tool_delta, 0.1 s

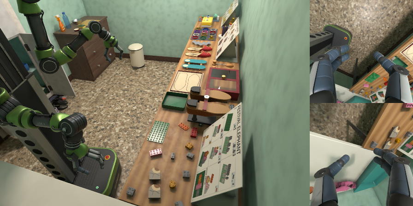R -323 718 406, 39 90 -17, 90 -34 27, 57, tips 0 -38 145, 12 36 147, -12 36 147. L -322 577 1139, 0 100 0, 97 0 23, 58, tips 0 38 145, 12 -37 147, -12 -37 147. Base. Camera 869, -5 66 75, 100 8 0

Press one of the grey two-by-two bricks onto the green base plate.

R500501501500500500501t500500500i500500500m500500500 L501501501500500500501t500500501i500500500m500500500 B518516482
